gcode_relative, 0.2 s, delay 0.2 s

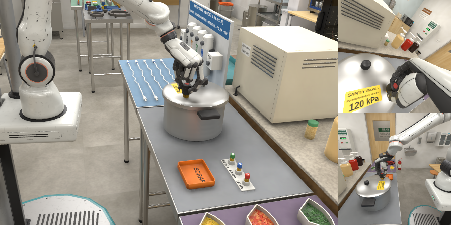R 607 6 221, -1 1 -100, 82 -57 -1, 26, tips 22 43 176, 33 90 178, 8 89 178, -14 61 79, -31 60 72. Base. Camera 333 -1185 735, 15 87 -46, 99 -15 5

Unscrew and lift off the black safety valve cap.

G91 G1 X0.0 Y0.0 Z0.0 A0.0 B0.3 C8.1 S10.8
